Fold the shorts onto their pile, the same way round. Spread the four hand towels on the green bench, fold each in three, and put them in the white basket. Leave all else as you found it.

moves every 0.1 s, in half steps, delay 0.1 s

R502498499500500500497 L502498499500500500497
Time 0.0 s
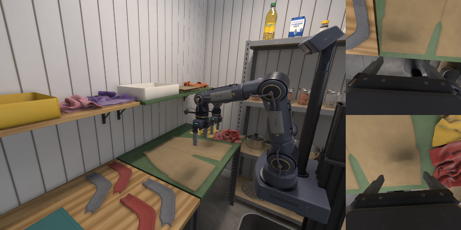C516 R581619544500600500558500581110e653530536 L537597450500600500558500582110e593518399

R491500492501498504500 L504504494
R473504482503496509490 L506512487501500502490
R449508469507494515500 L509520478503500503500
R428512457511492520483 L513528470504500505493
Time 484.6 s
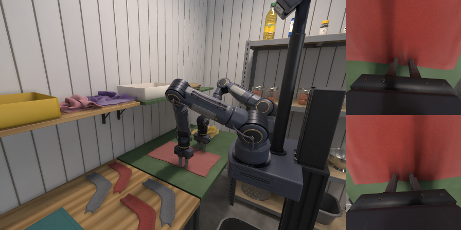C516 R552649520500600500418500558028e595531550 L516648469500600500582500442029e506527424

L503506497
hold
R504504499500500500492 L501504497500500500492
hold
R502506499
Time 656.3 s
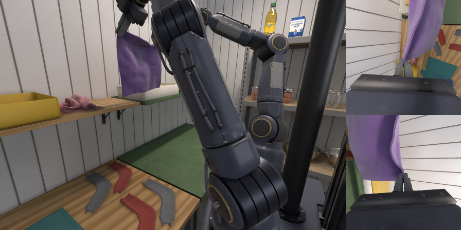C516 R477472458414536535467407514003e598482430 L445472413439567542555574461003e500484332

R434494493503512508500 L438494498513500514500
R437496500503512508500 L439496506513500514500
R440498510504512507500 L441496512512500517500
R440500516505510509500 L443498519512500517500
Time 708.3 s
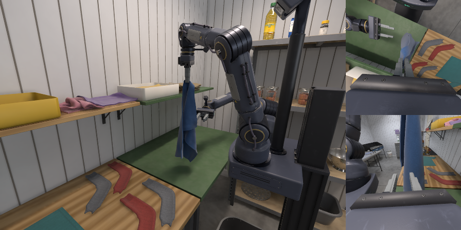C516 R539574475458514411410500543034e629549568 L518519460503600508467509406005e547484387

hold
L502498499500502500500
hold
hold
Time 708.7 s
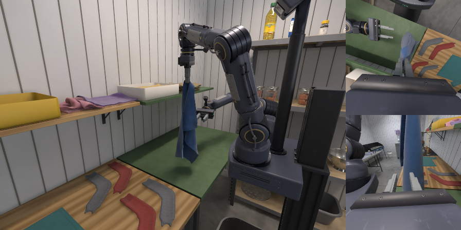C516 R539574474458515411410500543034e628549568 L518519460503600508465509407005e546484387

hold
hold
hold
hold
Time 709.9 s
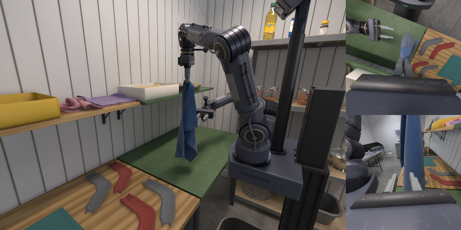C516 R539574475458515411410500543034e628549568 L518519460503600508465509407005e546484387

hold
hold
hold
hold
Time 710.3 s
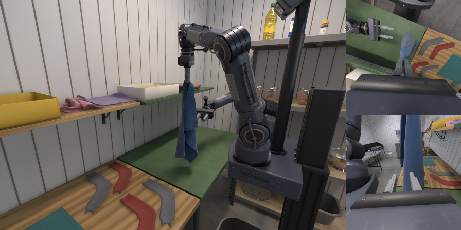C516 R539574475458515411410500543034e628549568 L518519460503600508465509407005e546484387

hold
hold
hold
hold
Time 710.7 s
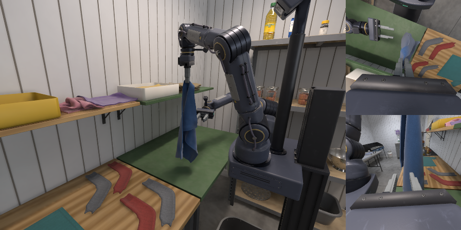C516 R539574474458515411410500543034e628549568 L518519460503600508465509407005e546484387

hold
hold
hold
hold
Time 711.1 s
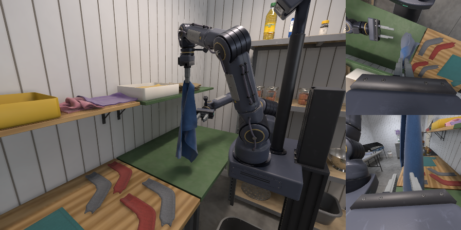C516 R539574475458515411410500543034e628549568 L518519460503600508465509407005e546484387

hold
hold
hold
hold
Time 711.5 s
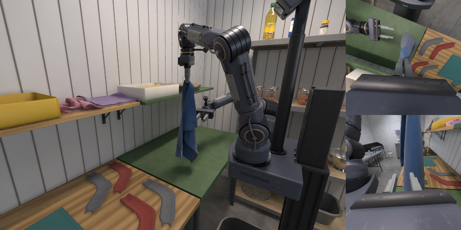C516 R539574475458515411410500543034e628549568 L518519460503600508465509407005e546484387

hold
hold
hold
hold
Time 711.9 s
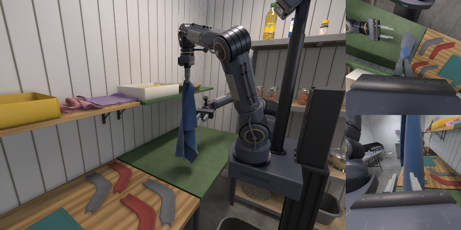C516 R539574475458515411410500543034e628549568 L518519460503600508465509407005e546484387

R501496491500502500500
R505494484502504499500
R506490473506508498500
R506486466508510497500
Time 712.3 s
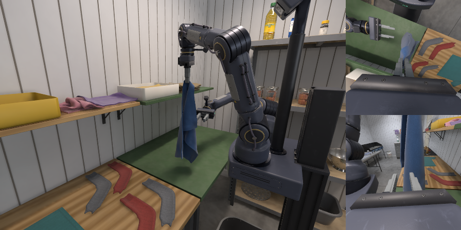C516 R539573472455516412411500545034e628547568 L518519460503600508465509407005e546484387

R505486465509512495500
R504490463509512495497
R498494463509514495500
R493496460509514495500
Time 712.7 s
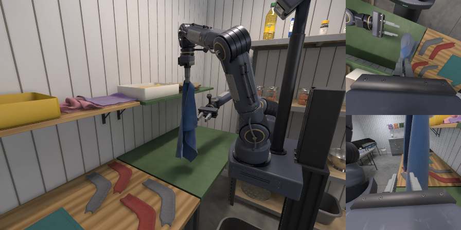C516 R540571465449522417415500552034e626541566 L518519460503600508465508407005e546484387

R487500462509514495500
R486504465507512496500
R489506472505510496500
R492506482504508499500
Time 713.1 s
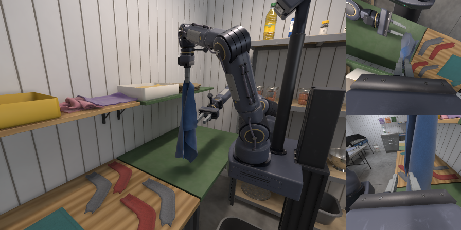C516 R537572457442529424420500560031e616532561 L518519460503600508465509407005e546484387

R497504491
hold
R502498499
hold
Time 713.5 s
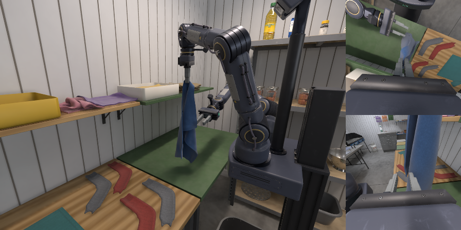C516 R536573456441530425422499562031e614531560 L518519460503600508465509407005e546484387

hold
hold
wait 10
R501500496
R497500492500502500500
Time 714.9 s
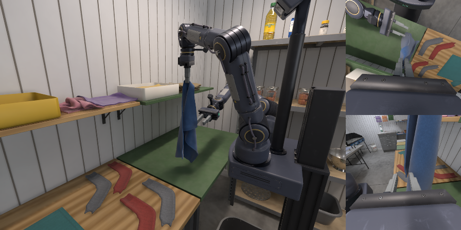C516 R536572456441530425421499562031e614531560 L518519460503600508465509407005e546484387

R495500491
R496502489501504497500
R494502489
R496502487500504500500
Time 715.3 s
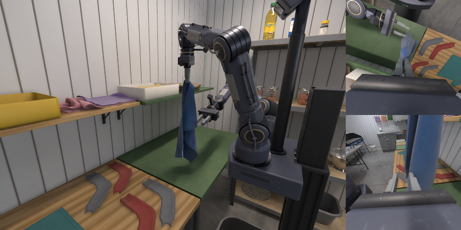C516 R535573454440531427423500564031e611530559 L518519460503600508465509407005e546484387

R494502489500504500500
R496502489
R495502491502502499500
R497502492500502500500
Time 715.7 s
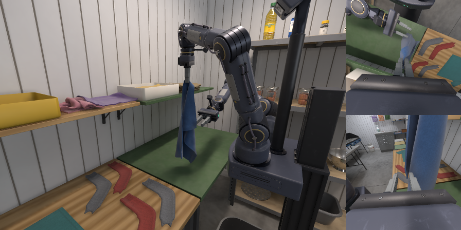C516 R533573452438531428424500565031e608531558 L518519460503600508465509407005e546484387

R499500496500502500500
R501498497
hold
hold
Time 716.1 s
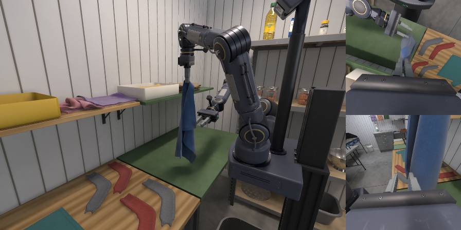C516 R532574451437531428425500566031e606531557 L518519460503600508465509407005e546484387

hold
R503500495
R502502489
R499502484
R494504481
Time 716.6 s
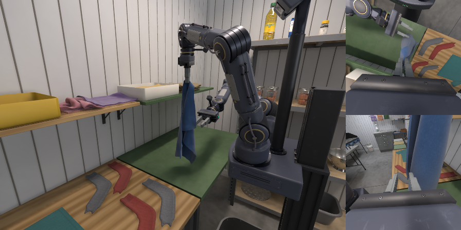C516 R533574450438531428425500566031e605531557 L518519460503600508465509407005e546484387

R492504477
R494506477
R497504484
hold
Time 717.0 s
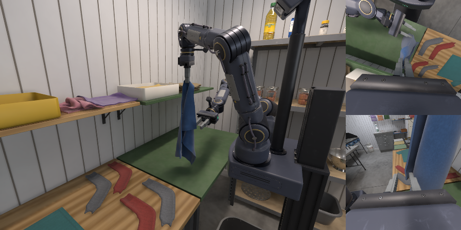C516 R531575446438531428425500566031e600532554 L518519460503600508465509407005e546484387

hold
R502498499
hold
hold
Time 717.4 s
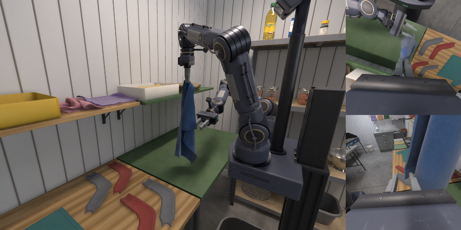C516 R531575445438531428425500566031e599532554 L518519460503600508465509407005e546484387

hold
hold
hold
hold
